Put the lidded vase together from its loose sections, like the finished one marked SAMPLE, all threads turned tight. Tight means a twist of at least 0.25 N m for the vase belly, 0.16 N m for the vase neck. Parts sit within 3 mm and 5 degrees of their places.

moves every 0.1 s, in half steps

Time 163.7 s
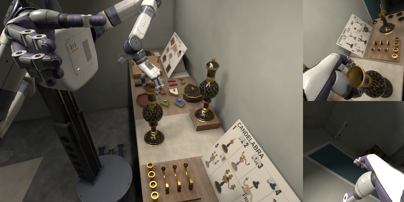C538 R476523313596498472472500404096t515488623i521606624m504606625r487607622l472604602e397585312 L495634439500600501424499565060t516490625i524414626m506414625r490459562l479460556e499548524

L500502502498606500500t499486499r500500497l500500498
L500500500498580500500m501509499l500500498
L500500500498550500500e483470507
L500500500500530500500r500499497l500499498
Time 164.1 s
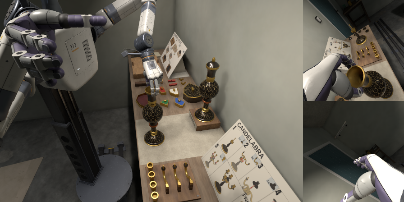C538 R476523313596498472472500404096t515488623i521606624m504606625r487607622l472604602e397585312 L495634440500600500462500592060t516490625i524414626m506414625r491460559l479460554e494543533

L500500500500526500500
L500500500500526500500
L500500500500526502500r499499499l500499499
L498502500500524502500
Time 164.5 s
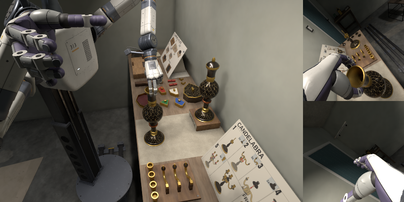C538 R476523313596498472472500404096t515488623i521606624m504606625r487607622l472604602e397585312 L495634440500600500481500598060t515490625i524414626m506414626r490458557l479459552e492536529

L502500500500524500500e485460464
L502500500500526498500t501487499r500499499
L502500498500536498500
L500500500500546500500e538628580
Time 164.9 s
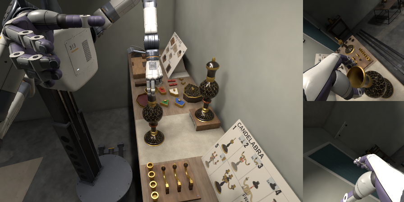C538 R475523313596498472472501404096t515488623i521606624m504606625r487607622l472604602e398585312 L495634439501600501501499600060t516491625i524415626m506415626r490457556l478458551e492536529

L503502504498552502500e534638571
L502500502498554500500e525620542
L500500500500568500500e523606512
L500502500502592498500
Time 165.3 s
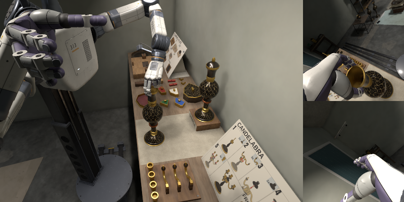C538 R476523313596498471471500404096t515488623i521606624m504606625r487607622l472604602e398585312 L495634439500600500542500591060t516490625i524415626m506415626r490457556l478458551e498561538

L500502500500608500500
L500502500500614500500e531540421
L500502500500614500500
L500500500500614500500e524512402
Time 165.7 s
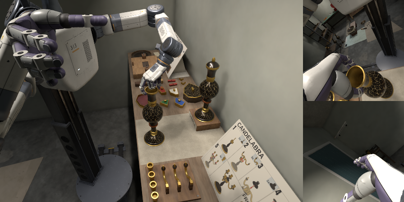C538 R476523313596498471471500404096t515488623i521606624m504606625r487607622l472604602e398586312 L496634439500600500593500536060t516490625i524415626m506415626r490457556l478458551e504571525

L500500500500612500500
L500500500500614500500e511492398
L500502500502614500500e504482404
L498500500502612498500
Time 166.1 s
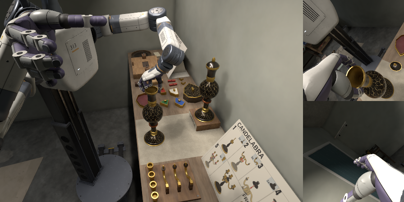C538 R476523313596498471471500404096t515488623i521606624m504606625r487607622l472604602e398585312 L496634439500600499592500460060t516490625i524415626m506415626r490457556l478458551e506571506

L498500500502604498500e496488429
L498500500502590500500
L500500502502560500500
L500500502500528500500
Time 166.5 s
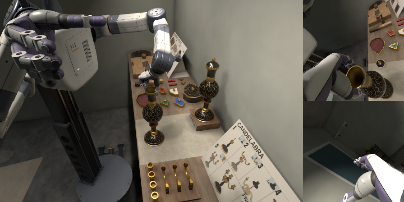C538 R476523313596498472472500404096t515488623i521606624m504606625r487607622l472604602e397585312 L495634439500600500559500419060t516490625i524415626m506415626r490457556l478458551e505569494

Lt499486499
hold
hold
L500500500500496500500t499490499i500503500m500505499
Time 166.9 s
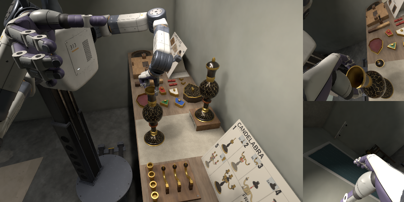C538 R476523313596498472472500404096t515488623i521606624m504606625r487607622l472604602e397585312 L495634439500600500558500419060t516490625i524415626m506415626r490457556l478458551e505569494

L500500500500488500500t500498500i500501500m500501500
L500500502500464500500t501502500i500498500m500499500e501498518
L500500502500438500500t501504500i500496500m500497500
L500500502500414500500i500496500m500496500e504502550
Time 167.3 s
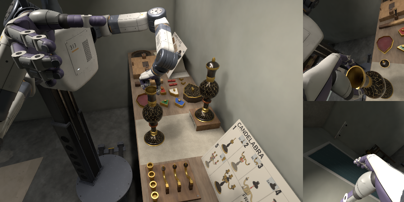C538 R476523313596498472472500404096t515488623i521606624m504606625r487607622l472604602e398585312 L495634439500600500579500439066t516493625i524412626m506412626r490457556l478458551e506569497

L500498502500400500500i500499500
L502498502500396500500t500502500r500502503l500501503e499500580
L500500502498394500500t499502500i499500500r500502506
L500500502498394500500r500502506l501503504e490500596
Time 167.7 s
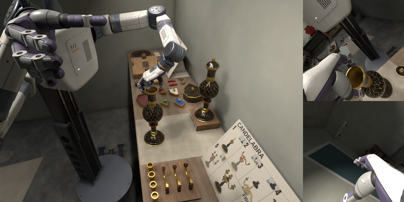C538 R476523313596498472472500404096t515488623i521606624m504606625r487607622l472604602e398585312 L496634439500600500600500507070t516496625i524411626m506410626r490459560l478460554e506570512

L498500500498394500500r500500502l501501504e484490595
L498498500500394500500i500499500r500500502l500501504
L498500500500394500500r500500502
L498500502498394500500l500500502e469468583
